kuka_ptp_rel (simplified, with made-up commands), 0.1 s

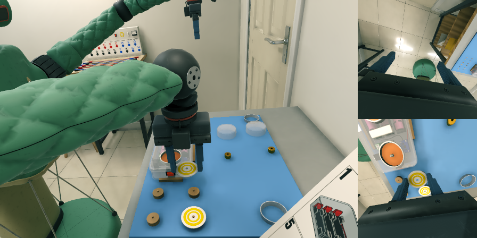R joints 118 58 -112 113 -76 86 -38, 704 -319 79, 0 0 -100, 100 -2 0, 47. L joints 127 52 -109 97 113 -98 43, 762 338 259, 0 0 -100, 0 -100 0, 110. Torso joints 450. Base. Camera 737 -693 402, -9 87 -48, 99 4 -11

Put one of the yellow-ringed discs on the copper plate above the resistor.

R: PTP_REL {A1 0.58, A2 -0.89, A3 -0.52, A4 1.60, A5 0.39, A6 -0.85, A7 2.17}
R: GRIP(37.3)
L: PTP_REL {A1 -0.05, A2 0.03, A3 -0.03, A4 0.06, A5 -0.04, A6 0.07, A7 0.02}
SET_torso({t1 1.0})
